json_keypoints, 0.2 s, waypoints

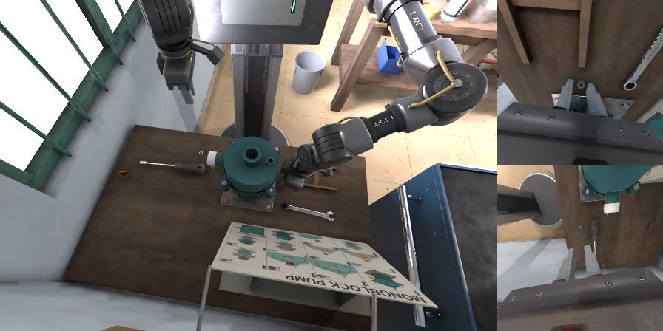R 348 -181 302, 0 0 -100, 100 0 0, 18. L 457 92 16, -8 -23 -97, 95 -31 0, 26. Base. Camera 770 -37 758, -45 1 -89, -1 100 1
{"right": {"points": [347.8, -181.1, 422.3, 329.1, -181.5, 302.3, 367.1, -181.4, 302.4]}, "left": {"points": [466.2, 120.1, 132.6, 478.9, 85.3, 16.1, 435.5, 99.5, 16.2]}, "base": [0.0, 0.0, 0.000]}

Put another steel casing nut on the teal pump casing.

{"right": {"points": [348.8, -181.2, 422.0, 329.6, -181.4, 302.0, 367.6, -180.8, 302.0]}, "left": {"points": [467.1, 120.1, 132.1, 466.8, 88.8, 15.8, 447.9, 95.3, 15.8]}, "base": [0.0, 0.0, 0.001]}
